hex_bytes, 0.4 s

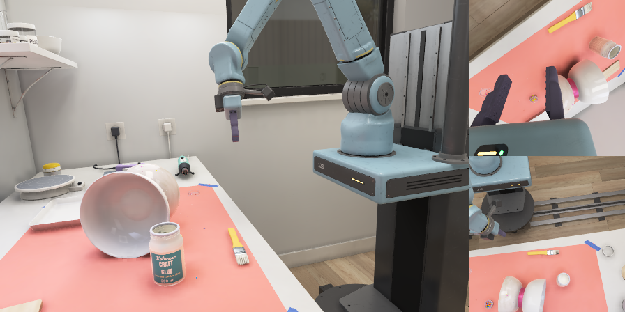R -4 109 776, 4 93 -37, 0 -37 -93, 49. Camera 1078, -1 21 98, 100 5 0

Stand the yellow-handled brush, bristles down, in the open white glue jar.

7367F798A70486EB8761E
